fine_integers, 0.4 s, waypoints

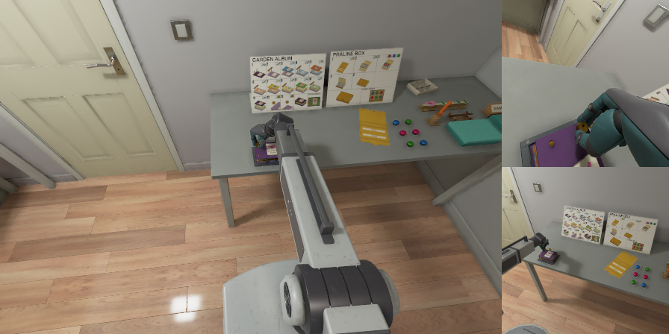R 709 46 58, -1 0 -100, 81 58 -1, 12, tips 16 34 121, 24 60 122, 7 63 122, -8 28 68, -16 30 59. Base. Camera 25 162 864, 57 -7 -82, -12 -99 0
70898,4569,5829,-14364,-27867,74,1206,1552,3440,12123,2435,6029,12246,660,6263,12229,-793,2834,6840,-1643,3011,5925,0,0,0

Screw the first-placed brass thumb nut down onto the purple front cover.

70886,4584,5927,-24222,-20069,23,0,1629,4718,11636,2257,5296,12047,617,5542,11938,-791,2770,6439,-1658,3112,5710,13,-9,-3
